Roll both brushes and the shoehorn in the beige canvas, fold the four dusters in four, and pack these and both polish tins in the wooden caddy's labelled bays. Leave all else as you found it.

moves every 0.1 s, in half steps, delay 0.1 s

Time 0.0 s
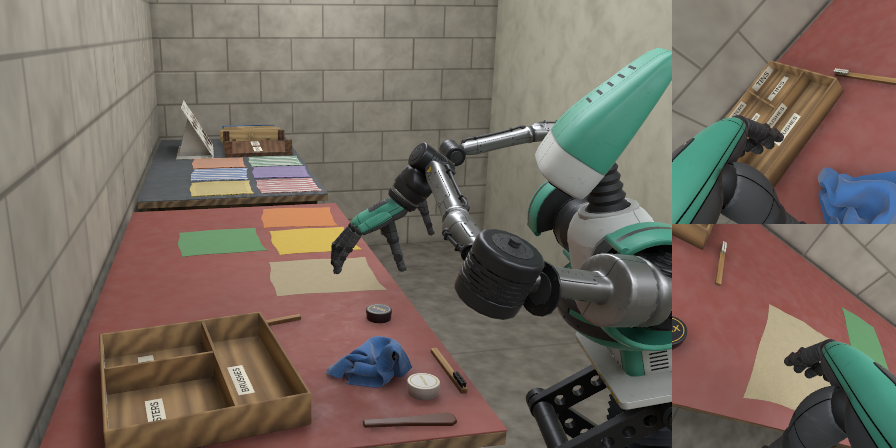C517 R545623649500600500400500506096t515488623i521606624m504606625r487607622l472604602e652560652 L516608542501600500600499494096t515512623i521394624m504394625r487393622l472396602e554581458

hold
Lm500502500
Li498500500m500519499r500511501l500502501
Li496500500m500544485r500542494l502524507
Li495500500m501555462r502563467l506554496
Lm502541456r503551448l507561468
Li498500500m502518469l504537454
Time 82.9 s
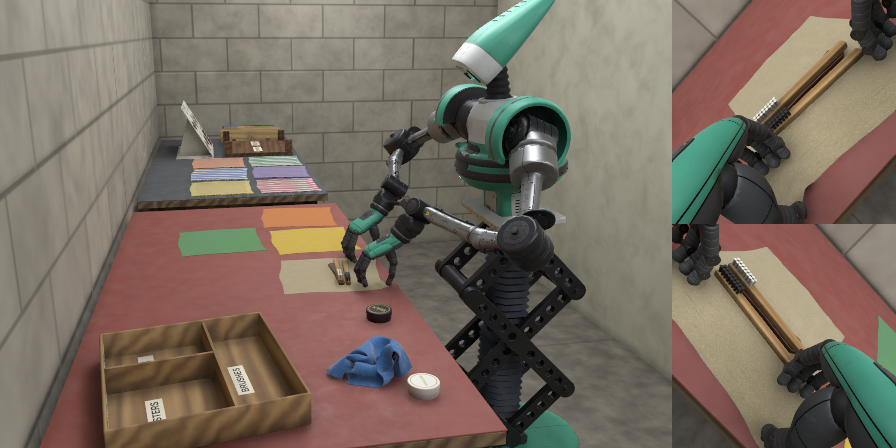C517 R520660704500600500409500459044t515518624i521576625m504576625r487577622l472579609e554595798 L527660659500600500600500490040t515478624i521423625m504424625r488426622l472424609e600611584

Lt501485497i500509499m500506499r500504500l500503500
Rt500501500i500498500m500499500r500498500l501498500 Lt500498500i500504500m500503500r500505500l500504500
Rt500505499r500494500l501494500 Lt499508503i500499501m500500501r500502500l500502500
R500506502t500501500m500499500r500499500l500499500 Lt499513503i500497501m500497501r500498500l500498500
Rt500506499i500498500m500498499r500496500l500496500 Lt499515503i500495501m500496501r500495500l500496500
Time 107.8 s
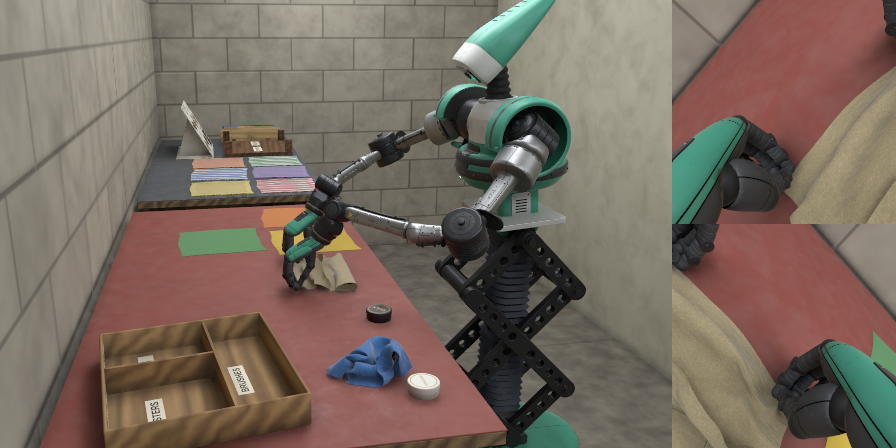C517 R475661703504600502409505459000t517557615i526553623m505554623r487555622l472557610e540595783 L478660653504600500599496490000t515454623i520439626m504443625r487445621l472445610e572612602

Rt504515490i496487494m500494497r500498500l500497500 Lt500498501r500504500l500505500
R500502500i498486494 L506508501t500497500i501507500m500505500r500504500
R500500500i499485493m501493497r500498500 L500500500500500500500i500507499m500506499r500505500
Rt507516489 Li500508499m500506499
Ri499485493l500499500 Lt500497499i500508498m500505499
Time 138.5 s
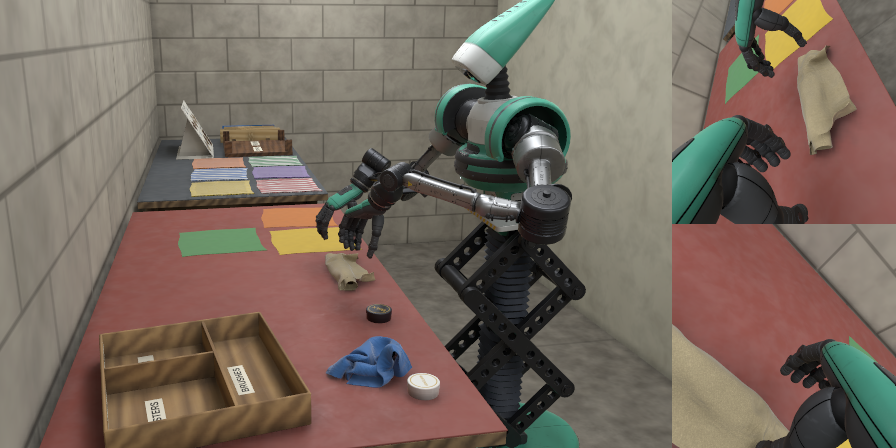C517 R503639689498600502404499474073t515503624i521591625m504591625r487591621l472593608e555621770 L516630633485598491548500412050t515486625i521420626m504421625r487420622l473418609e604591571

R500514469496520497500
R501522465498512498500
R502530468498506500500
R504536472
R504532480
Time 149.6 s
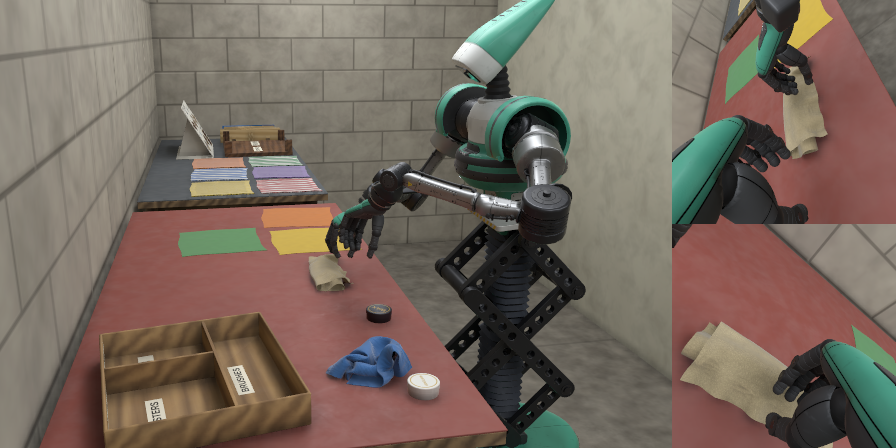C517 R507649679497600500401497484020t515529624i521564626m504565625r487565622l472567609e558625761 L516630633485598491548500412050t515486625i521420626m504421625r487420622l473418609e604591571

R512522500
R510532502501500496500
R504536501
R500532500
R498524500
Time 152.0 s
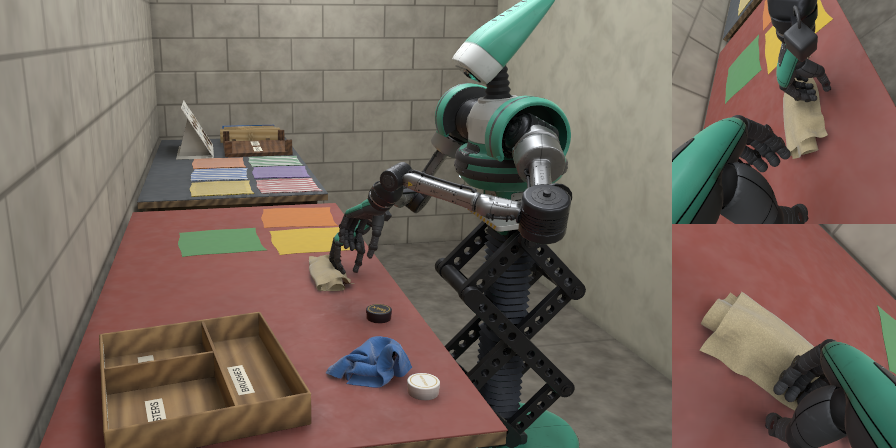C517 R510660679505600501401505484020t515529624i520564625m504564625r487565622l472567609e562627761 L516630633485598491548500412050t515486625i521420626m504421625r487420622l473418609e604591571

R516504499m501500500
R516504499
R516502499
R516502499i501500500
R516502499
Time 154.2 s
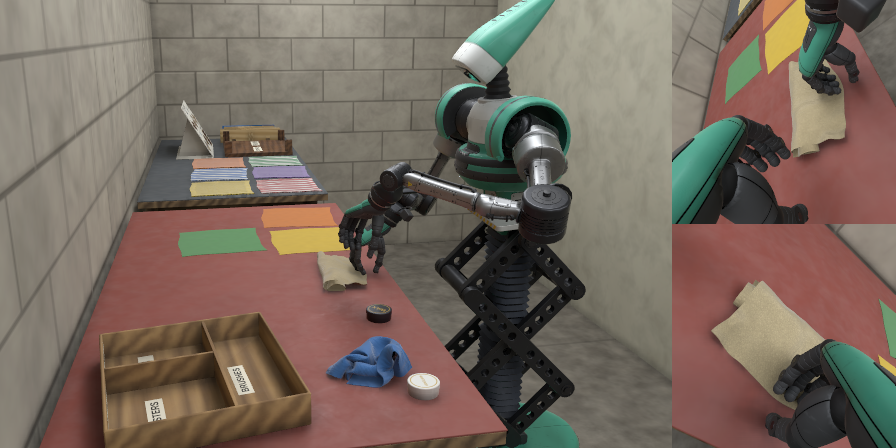C517 R523660678505600501401505484020t515529624i521564625m505564625r487565622l472567609e567629762 L516630633485598491548500412050t515486625i521420626m504421625r487420622l473418609e604591571

R502494500 L498500502500496500500t500501500i500499500m500499500r500499500l500499500
R502484500m499500500 L495502505502490498500t500507500i500494500m500493500r500493500l500493500
R500470500m499501500 L490504510504482499500t500508500i500492500m500492500r500492500l500493500
R498460502t500497500i500503500m500504500r500503500l500503500 L485506513504476499500
R493458505t500492500i500509500m500509500r500508500l500508500 L485506515505474497500l500499500
R489460512t500486500i500514500m500514500r500512500l500513500 L485506515505474497500
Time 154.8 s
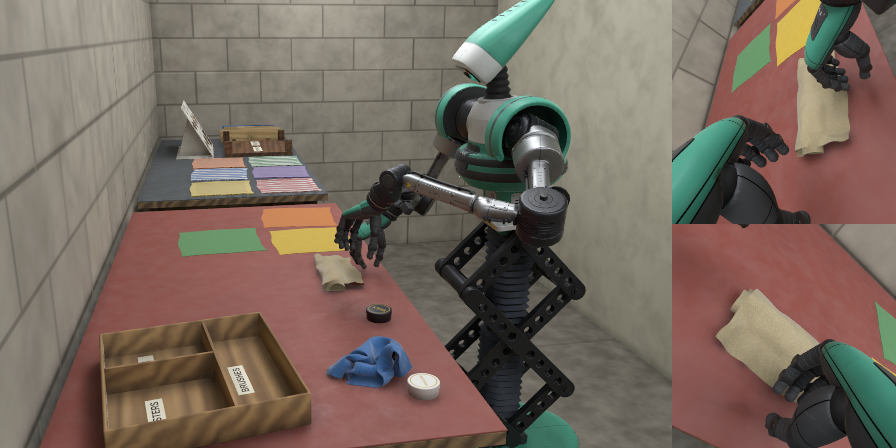C517 R523653678505600501401505484023t515528624i521566625m504566625r487567622l472568609e565629761 L514631635488599492561501421065t515493625i521413626m504413625r487412622l472411609e602594573

R481468521500496500500t500483500i500516500m500516500r500516500l500516500 L485508513505472497500
R474476527500494502500t500484500i500515500m500515500r500514500l500515499 L485508515505472497500
R469484532500492502500r500511500 L485506515504472499500
R468490534500492502500t500495500 L485506515504472499500
R468494534500494502500 L485508515505474497500
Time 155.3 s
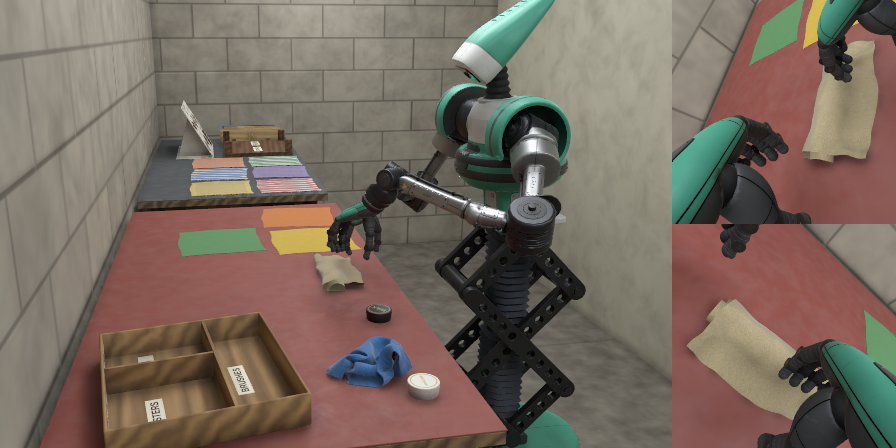C517 R516646685504600501402504479065t515507625i522587625m504587625r487587622l472589609e563626767 L510633639493600494580502439066t515494625i521413626m504413625r487412622l472411609e598600577

R468494534500496502500e493484535 L485506513505474497500
R469494532500494502500 L485506513505472497500
R469492532500494502500 L487508514505472497500
R468492534500494502500 L487508514504472499500
R468494534500494502500 L487508514504472499500
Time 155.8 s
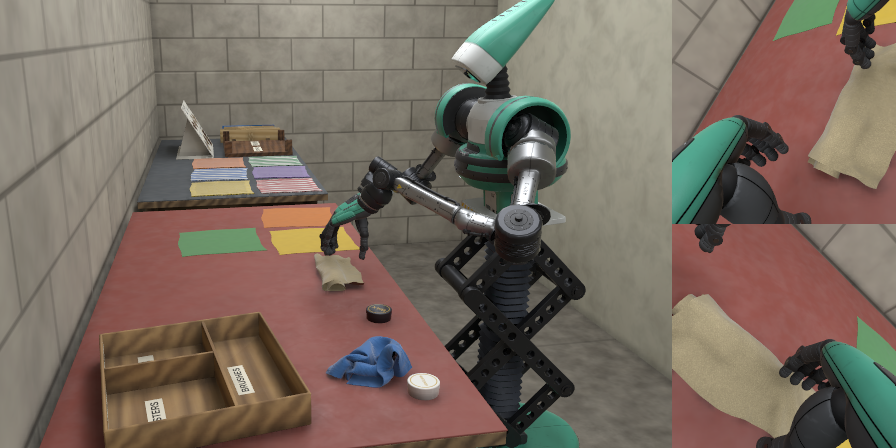C517 R508645694502600501403502474066t515506625i522587625m504587625r487588622l472589609e562622776 L506635643497600497593501462066t515494625i521413626m504413625r487412622l472411609e593606582

R468494534500494502500 L489508512505472497500
R468494534500494502500 L489510512505474497500
R467496532500494502500 L484522519502478498500
R467500530500494502500 L480534529500480500500
R471512523500496502500 L482538529500480500500
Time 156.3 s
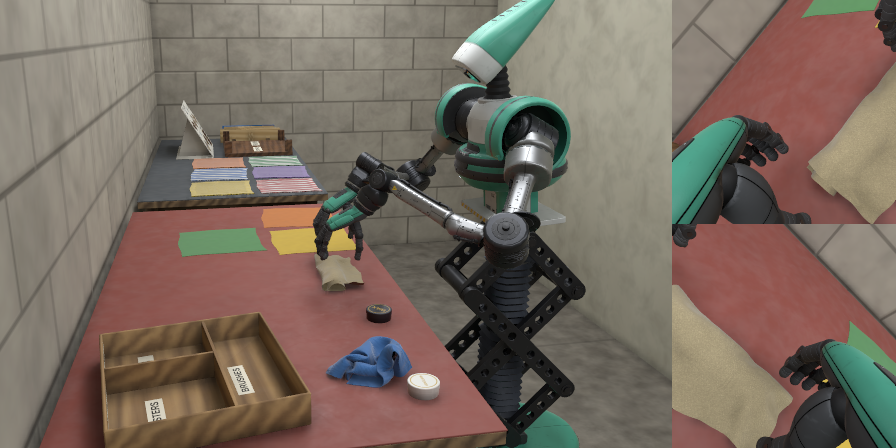C517 R499644703501600500405501468066t515506625i522587625m504587625r487588622l472589609e562618783 L502640648500600501599500486066t515494625i521413626m504413625r487412622l472411609e588613590

R477524514 L484538527500482500500
R485524505 L490532520500486500500
R492518500 L494522511500492502500
R496510499 L499510506500496502500
hold
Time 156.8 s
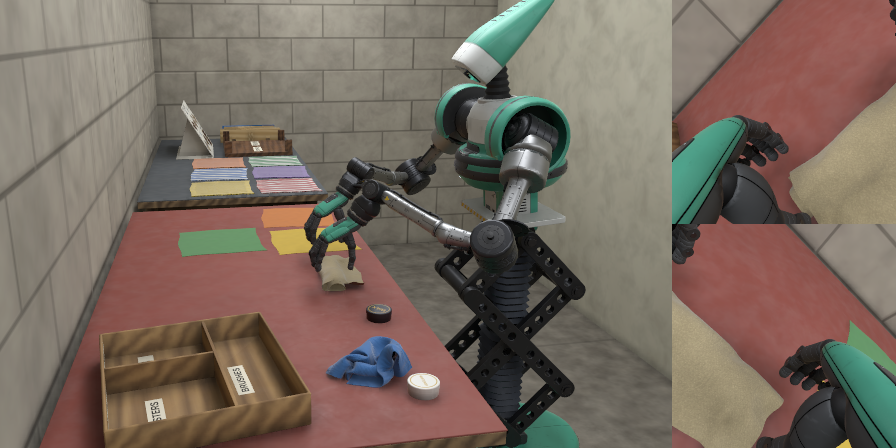C517 R494649706500600500406501467066t515506625i522587625m504587625r487588622l472589609e563618784 L499648654500600500600500498066t515494625i521412626m504413625r487412622l472411609e586617596

hold
L500500500
Rt500498500i499503500m500503500r500502500l501500500 Lt500503500i500497500m500496500r500497500l500497499
R500502498t500497500m500504500r500503500l501501500 L500502500
R498506498i500503500m500503500 L498506500t500503500r500497500l500497499
R497510495 L498512500498500498500
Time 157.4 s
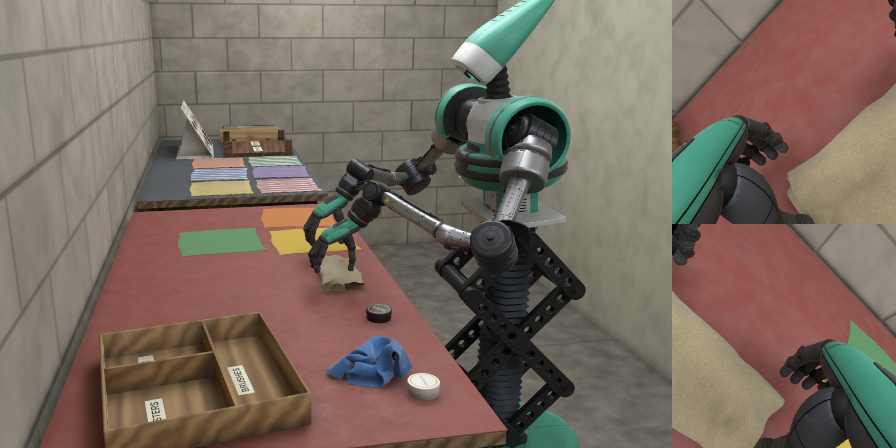C517 R494649705500600500406500467071t515504625i521590625m504590625r487590622l473590609e563618784 L499649654499600500600501499071t515496625i521410626m504410625r487410622l472408608e587617596

R495512495498498500500l500502499 L498516502
R497516495 L498516502
R498518498 L500518500
R500518500l500499501 L500518500
R500518500 L500518500
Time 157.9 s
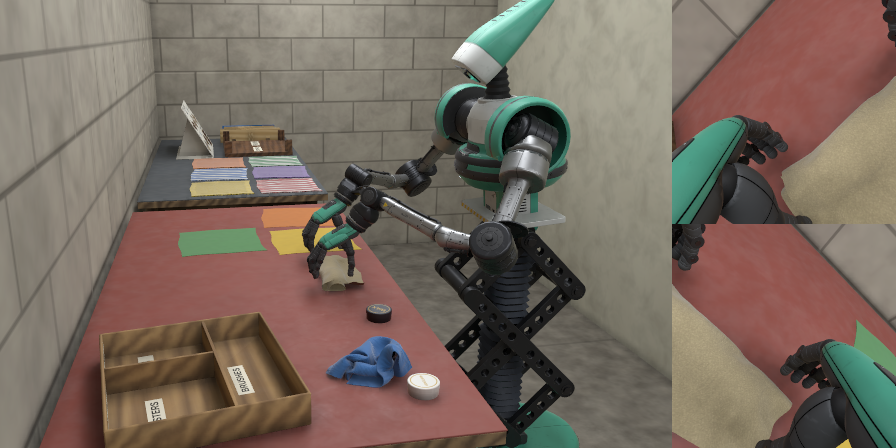C517 R493653704500600499406500466073t515503625i521591625m504591625r487591622l473592608e564619783 L498653654501600500600499499072t515497625i521410626m504409625r487409622l472407608e587618597

R500518500l500499500 L500518500
R500518500l500501500 L500518500
R500518500 L500518498
R500516500l500501500 L500516498
R500512500 L502512500
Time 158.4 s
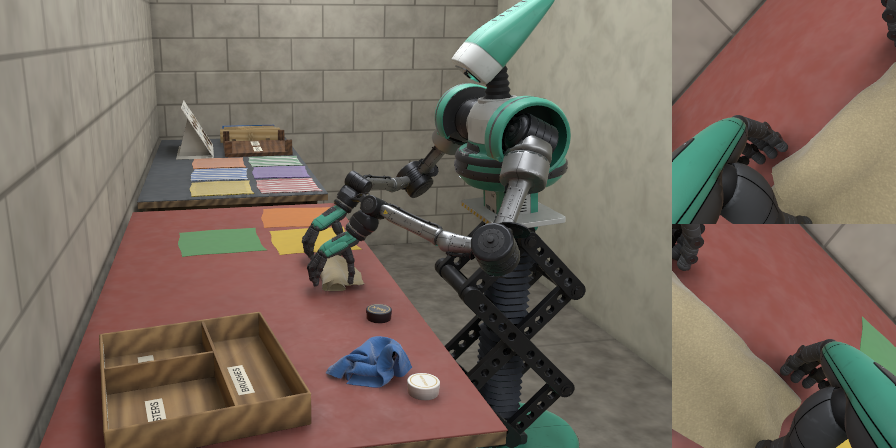C517 R493659704500600499406500466073t515503625i521591625m504591625r487591622l472593608e565620783 L498658654501600500600499499072t515497625i521410626m504409625r487409622l472407608e588619598

R500508500 L502508500
L500504500
Rl500501500
hold
hold
Rt500502500i500499500m500499500r500496500l500497501 Li500499500m500501500r500504500l500504501
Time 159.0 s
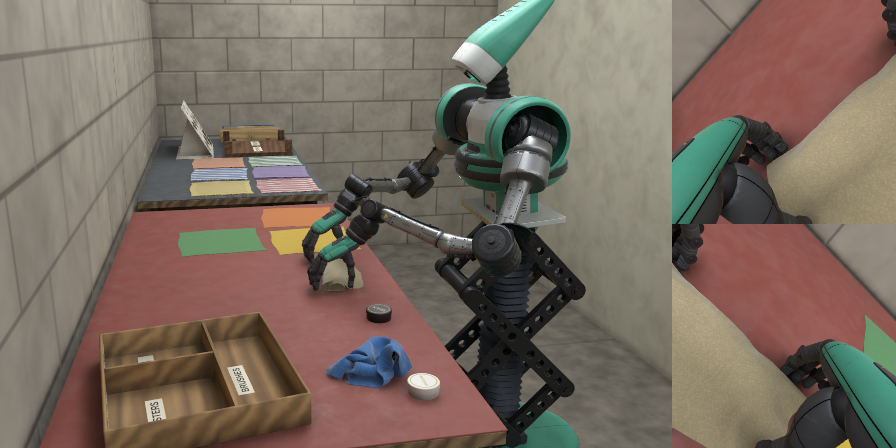C517 R493660704500600499406500466073t515503625i521591625m504591625r487591622l473592608e565620782 L499660654500600500600500499072t515497625i521410626m504409625r487409622l472407608e588619598

R500500500t500511500i500494500m500497500r500494500l500495501 Lt501492500i500503500m500503500r500505500l500505501
Rt500503500i500498500m500499500r500497500l500498501 Lt500499500i500501500m500502500r500501500l500501500
R500502500t500513500i500493500m500495500r500496500l499498500 Lt500495500i500502500m500502500r500503500l500501500
Rt500496500i500501500m500499500r500503500l499505499 Lt500502500r500499500l500499500
R502502500 L500502500l501501501
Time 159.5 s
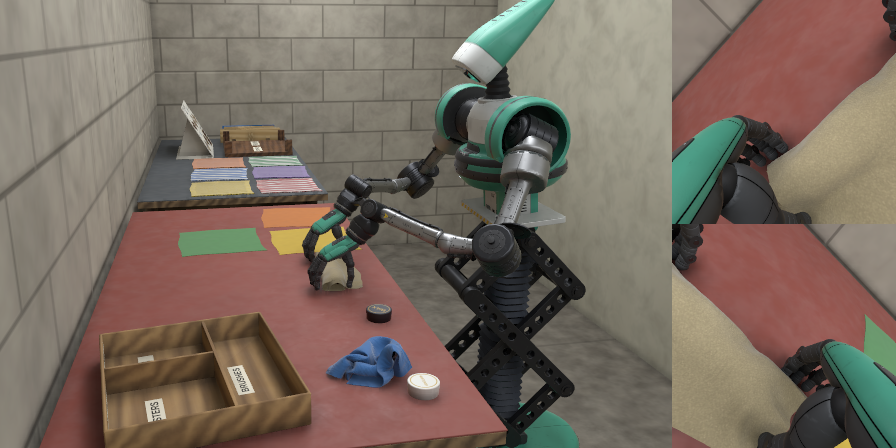C517 R493660704500600499406500466059t515512625i521585625m504587625r487586622l473585610e565620782 L499660654500600500600500499066t515493625i521411626m504412625r487413622l472411609e588619598

Rt500492499m500502500
Rt500494499 Ll500499500
Rt500503500i500498500m500499500r500495500l500497500 Li500499500r500503500l500502500
Rt501513500i500494500m500496500r500493500l500495500 Lt500493500i500503500m500502500r500505500l500503500
Rt501521499i499490500m500494500l500497499 Lt501483499i500508500m500505500
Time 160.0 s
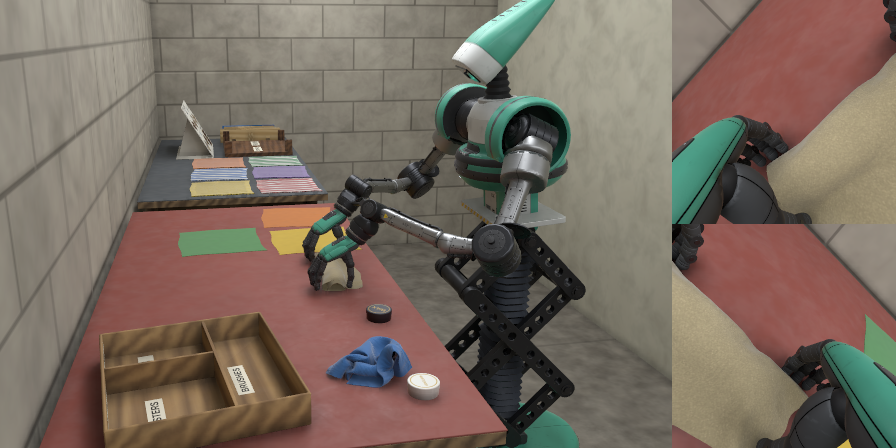C517 R493660704500600499406500466063t515508624i521585625m504587625r487585622l473583611e565620782 L498660654501600500600499499066t515493625i521412626m504412625r487414622l473413609e588619598

Rt501521498i500490499m500494499r500496500l499499498 L500502500t502472496i500514499m500508499l500501500
Rt500512498i500492499m500493499r500494500l499496498 Lt500504500i500499500m499500500r500498500l500497500
Rt500504500i500495500m500493500r500491500l499493499 L500502500t499515501m500497501l500498500
Rt500499500m500494500r500491500l500492500 Lt499518501i500492500m500496501l500499500
Rt500497501r500493500 Lt500510500
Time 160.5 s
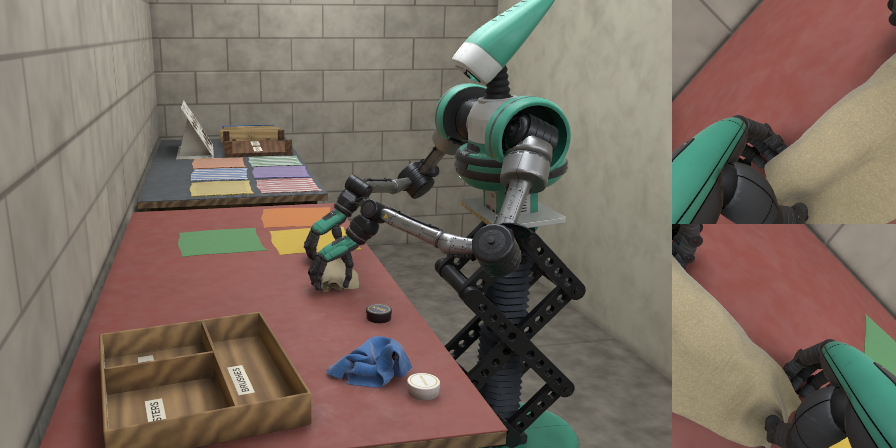C517 R493661704500600499406500466034t516526623i521574625m504576625r487574622l472576609e565620782 L498660654500600500600500499061t515490625i521414626m504414626r487414622l473412609e588619598

Ri500498500m500497500r500495499l500496500 Lt500506500i500499500
R500502500l500497500 L500500500t500504500i500501500
Rt500498501
Rr500499500l500498500 Lt500500499
Rr500499500 Lt500497500
R500502500m500499500r500498500 L500502500
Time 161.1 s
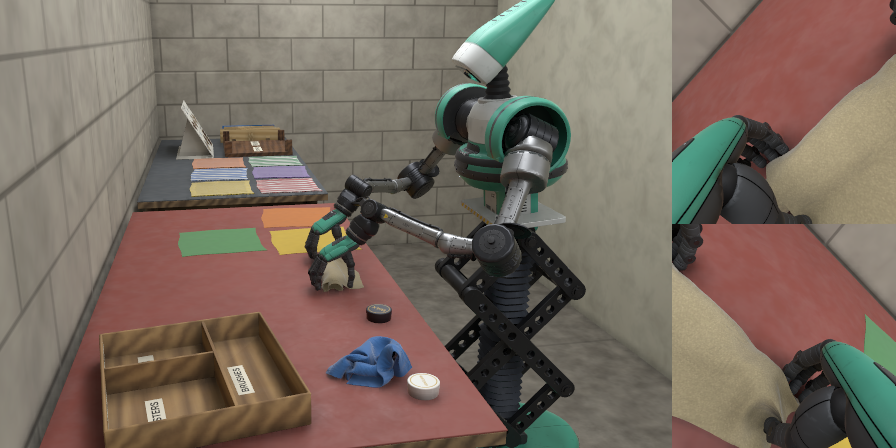C517 R493660704500600499406500466034t515524624i521573625m504573625r487568621l472570609e565620782 L498660654500600500600500499065t515494624i521414625m504414625r487414622l473412609e588619598

Rt500497500m500500501r500500501l500501500 Lt500495500i500503500m500502500r500502500l500502500
R500500500t500493501i500504501m500504501r500507501l500506501 Lt500493500r500506500l500506500
Rt500488500i500509500m500509500r500513500l501510500 L500500500t501483499i500508500m500505499
Rt500488501i500510500m500509500r500513500l501513500 Lt502473496i500514499m500509499r500505500l500505500
Rt500489500r500509500 Lt500503500i500499500m500501500r500497500l500497500
Rt499492500l500505500 Li500493500m500497501
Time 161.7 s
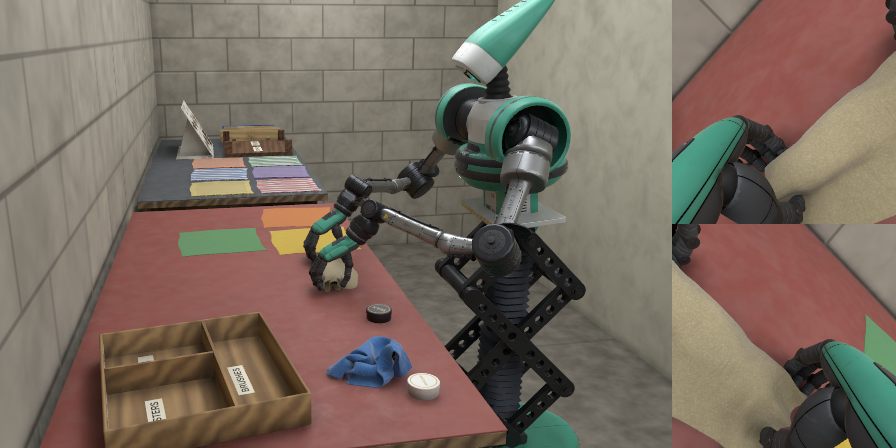C517 R493660704500600499406500466055t515512625i521583625m504582625r487582622l473584609e565620782 L498660654500600500600500499036t516474623i521425625m504421625r487420622l473418610e588619598

Rl500502500 Li500489501
Rt500496500 Li500493500
Rt500498500 Lt500503500i500499500
Rt500499500 L500502500t500501500
R500502500t500505500i500497500m500498500r500498500l500497500 Lt500498500i500504500m500502500r500502500l500502500
Lt500495500i500502500m500501500r500505500l500504500
Rt500505500i500498500 Lt501483498i500507499m500504499l500504500
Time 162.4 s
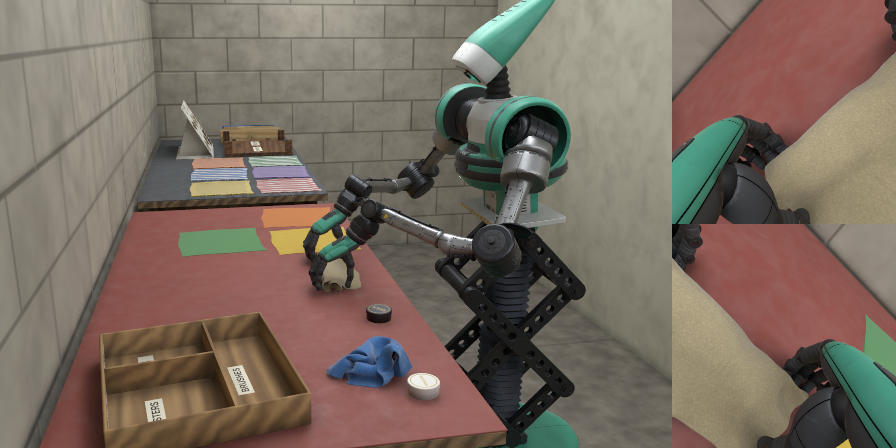C517 R493660704500600499406500466060t515508624i521582625m504582625r487583622l473584610e565620782 L499660654500600500600500499058t515489624i521416626m504417625r487417622l473416610e589619598

Rt500506500i500497500m500498500r500495500l500496500 Lt502473496i500512499m500508499r500504500l500503500
R500500500t501517498i500491499m500495499r500493500l500494500 Lt502476496i500513499m500509499r500504500l500504500
Rt502526496i500486498m500492498 L500500500t501489498m500508499r500507500l500507500
Rt502526494i500486497m500490498r500494499l500494500 Lt500499500i500503500m500504500r500505500l500505500
R500500500t501512498i500491499m500492500r500493499l500493500 Lt499510502i500497500m500499500r500501500l500500499
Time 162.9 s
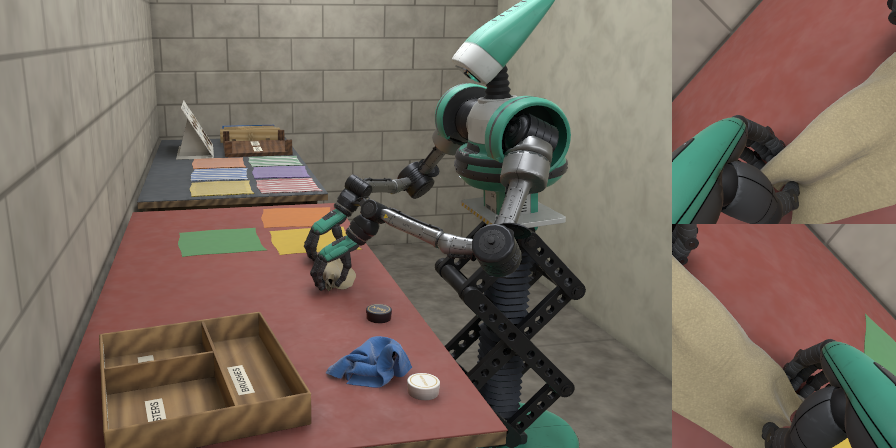C517 R493661704500600500406500466029t516529622i521570624m504575624r487575622l473578609e565620782 L499660654500600500600500499020t517463621i521430625m504428624r487426622l472424610e589620598

Rt500500501m500494501r500492500l500492500 Lt498518503i500493501m500494501r500496500l500495500
R500502500t499494503i500499501m500496501r500492500l500492500 Lt499519503i500493501m500494501r500495500l500494500
Rt499494502m500497500r500493500l500494500 Li500494501
R500502500i500500501m500497500r500495500l500495500 Li500495500l500499500
Rt499496501r500497500 Lt500503500i500496500m500499500
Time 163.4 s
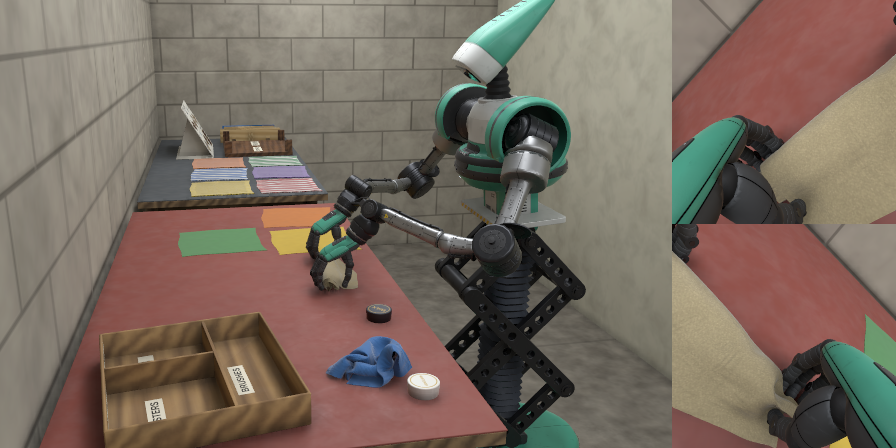C517 R493661704500600499406500466019t516532623i521565624m504567625r487564621l472566610e565620782 L499660654500600500600500499046t515483624i521423625m504422625r487422622l472419609e589619598

Rr500498500l500497500
Rt500496501i500501500m500501500r501500500l500500499 Lt500496500i500502500m500501500r500505500l500504500
Rt500493502i500505501m500505501r500506500l500506500 Lt501486498i500507499m500504499l500506500
Rt500489502i500510501m500509501r500511500l500511500 Lt501476495i500513498m500506498
Rt500489501i500510500m500509500r500511500l500513500 Lt502474493i500514498m500507498r500503500l500503500
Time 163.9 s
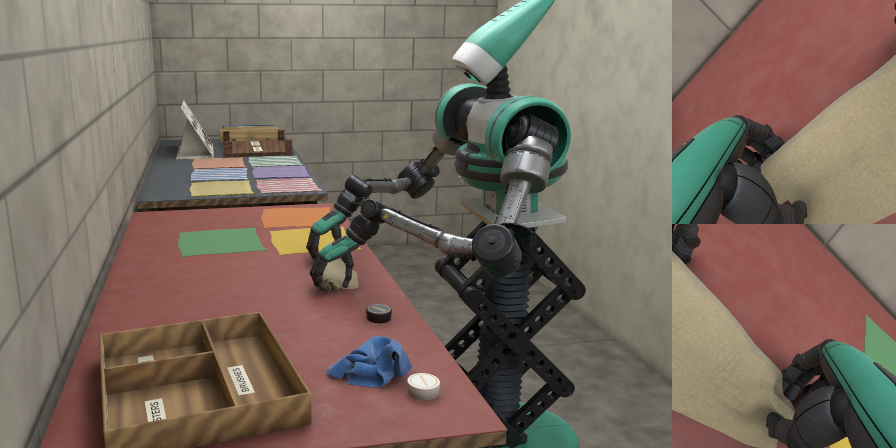C517 R493660704500600499406500466025t515528624i521567625m504568625r488565622l472567609e565620782 L499660654501600500600499499037t516476623i521425625m504424625r487426622l472424609e589620598

R502502500t500489501i500506500m500506500r500509500 Lt501487497i500508499m500506500r500504500l500504500
Rt500491500 L500500500t500500501i500502500r500505500l500505500
Rt500493500 Lt499507504m500503501r500506500l500506500
R500500500t500494500 L500500500t499508503i500499501r500505500l500505500
L500502500t499506502r500504500l500504500
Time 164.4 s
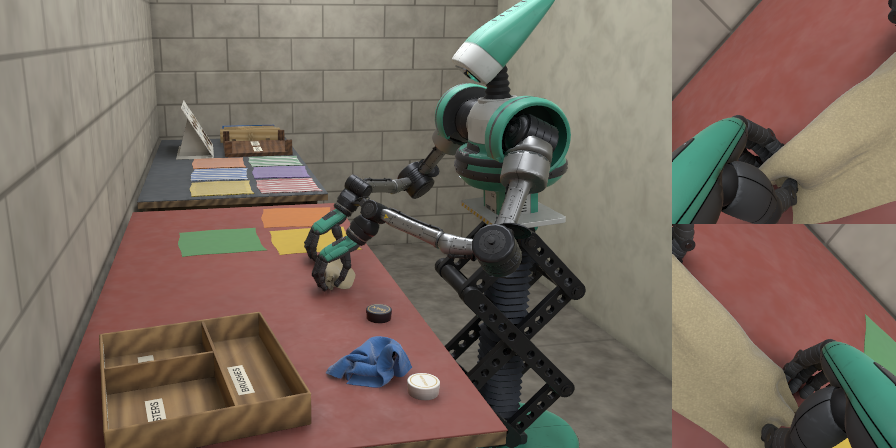C517 R493660704500600499406500466044t515517624i521575625m504576625r487576622l472578609e565620782 L499660654500600500600500499016t516463622i521434624m504432624r487433622l472431609e589620598

R500500500 Lt499504501i500499501r500503500l500503500
Rt499500500 Lt500503501
R500502500t500504500i500498500m500499500r500496500l500496500 Lt500503501i500498501
Rt500511499i500495499m500497499r500494500l500494500 Lt500503501m500500501
Rt501516498i500493499m500496499 L500502500
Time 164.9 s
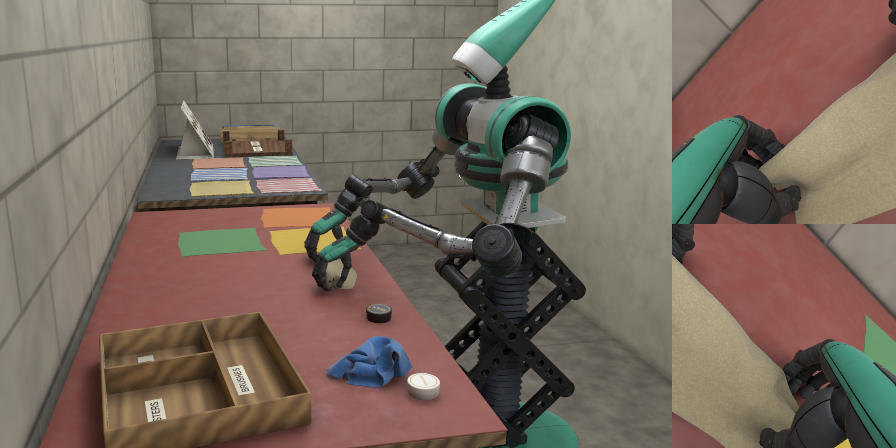C517 R493660704500600499406500466045t515515624i521574625m504575625r487574622l472576609e565620782 L499660654500600500600500499020t515468623i521434625m504432624r487437622l472434610e589620598

Rt502522496i500489498m500494499r500496500l500496500 Lt500503501i500497501
Rt502520495i500489498m500493499r500496500l500496500 Lt500506501i500496501m500497500r500496500l500496500
Rt500509498i500493499r500495500l500495500 L500502500t500509501i500494501m500495500r500491500l500491500
Rt499499501m500496500r500494500l500494500 Lt500510500i500494500m500495500r500490500l501491500
Rt499494503i500500501r500495500l500495500 Lt500509500i500494500
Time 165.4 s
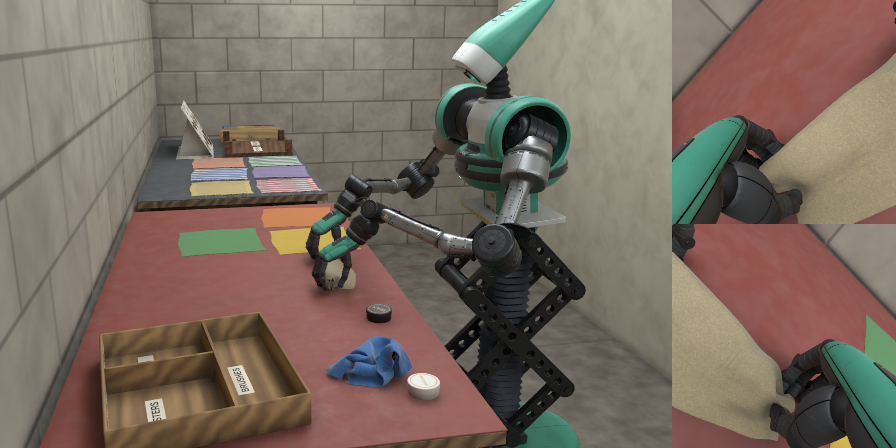C517 R493661704500600499406500466011t516539620i521562623m504567624r487566622l472568609e565620782 L499660654500600500600500499029t515474624i521431625m504429625r487431622l472428610e589620598

Rt499494502i500501501r500496500l500496500 L500502500t500507500i500495500
Rt500495502m500499501r500497500l500497500
R500502500r500497500l500497500 Li501497500
Rt500497501
Ri500500501m500499501r500498500
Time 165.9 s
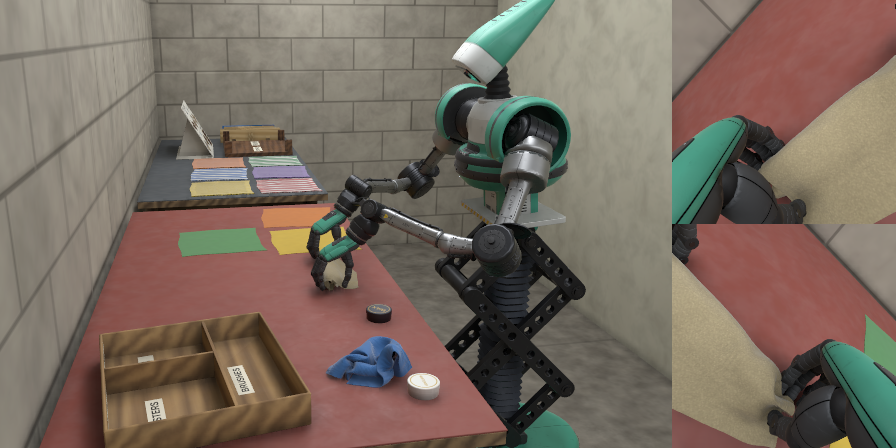C517 R493661704500600499406500466017t515532623i521562624m504565625r487560622l472562609e565620782 L499660654500600500600500499040t515482624i521426625m504427625r487426622l473425610e589620598

Rt500497501i500501501r500499500 L500500500t500500501i500499500r500504500l500503500
Rt500495501i500504501m500502500r500505500l500505500 Lt501489498i499505499m500503499r500505500l500505500
Rt500493501i500507500m500506500r500510500l500510500 Lt502478495i499511498m500506498
R502502502t500493501i500507500m500507500r500511500l500510500 L500502500t502471492i499515497m500508498r500503500
Rt500492501l501507500 Li500512498m500507499r500503500l500503500
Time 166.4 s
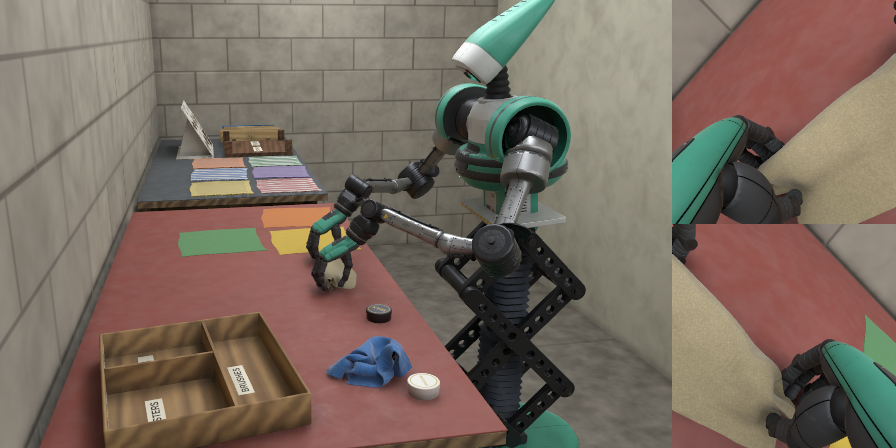C517 R493660704500600499406500466027t515527624i521569625m504569625r487568622l472570609e565620782 L499660654501600500600499499013t517462620i521435623m504433624r487431622l473429610e589620598

R500502500t500493500 Lt500493499i500506500m500505500r500505500l500505500
R500502500 L500500500t500504503i500502501r500506500l500506500
Rt500496500l500501500 Lt499507504i500501501r500506500l500505500
L500502500t499507503m500502501r500505500l500505500
Lt499506502i500499501r500504500
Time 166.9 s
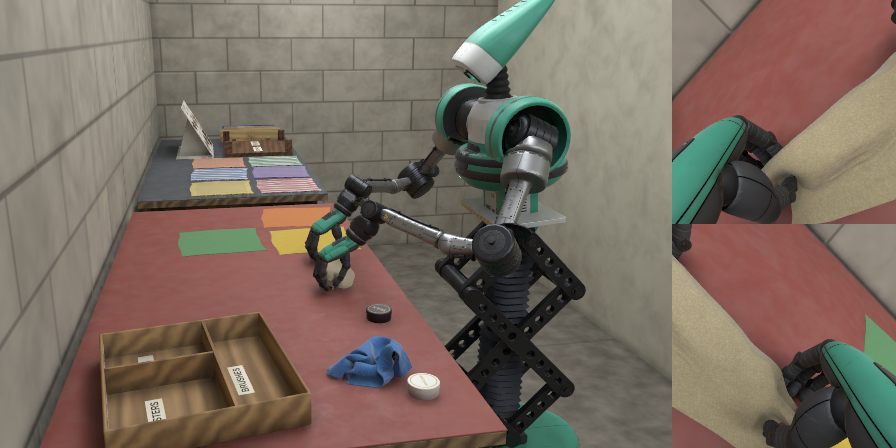C517 R493660704500600499406500466034t515522624i521571625m504571625r487571622l473573609e565620782 L498660654500600500600500499008t516461622i521439624m504438624r487439622l473437610e589620598

Lr500503500l500503500
R500500500 Lt500503501m500501500l500502500
Rt500500501r500497500l500497500 Lt500503501l500501500
Rt501510498i500495499m500497499r500495500l500494500 Lt500506501i500496500m500497500r500496500l500496500
Rt502521495i500489498m500494499r500495500 Lt500508502i500493501m500494501r500491500l500492500
R500502500t503529491i500485496m500492498r500496500l500496500 L500502498t500509501m500493501r500490500l500490500
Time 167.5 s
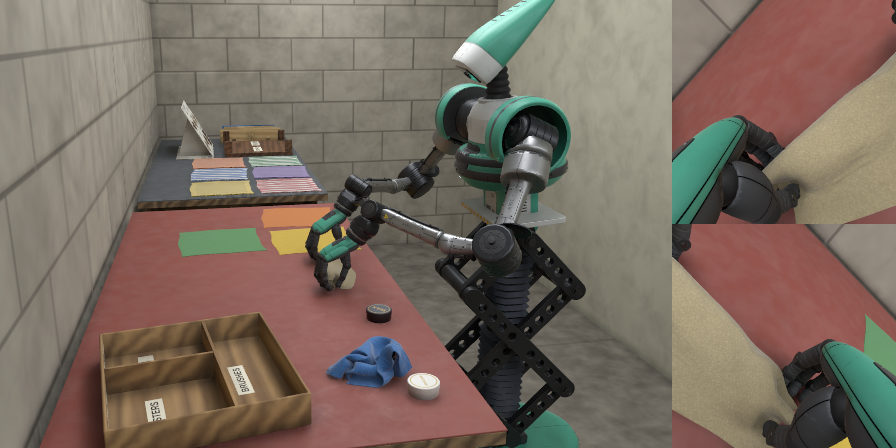C517 R493660704501600500406500466028t516526624i521568625m504570625r487567622l472569609e565620782 L499660654500600500600500499014t515467623i521438624m504437625r487440622l472438610e589620598

Rt502521493i500488497m500493498r500497500l500497500 Lt500509501i500494501
Rt500507498i500494499m500495499r500496500l500496500 Lt500508501m500498500
Rt500497502i500497500m500498501r500496500l500496500 L500502500t500506501i501496501
R500502500t500494503i500498500r500495500l500496500
Rt500493503i500499500r500496500l500496500 L500502500i501498500
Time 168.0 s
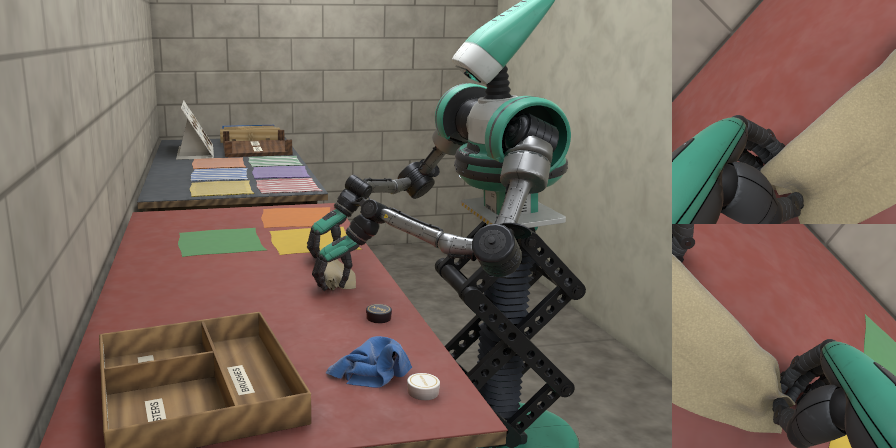C517 R493660704500600499406500466003t516543620i521559624m504562624r487561622l472563609e565620782 L498660654500600500600500499029t515476624i521431626m504432625r487431622l472429610e588619598

Rt499494503i500500501r500497500
Rt499495502i500501501r500498500l500498500 Li500499500
Rt500496501m500500501l500498500 Lt500501500i499501500
Rt500497501i500502501l500499500 Lt500499500r500504500l500503500
R500500500t500495501i500504501m500502501r500504500l500504500 L502500500t501488497i499506498m500503499r500506500l500505500
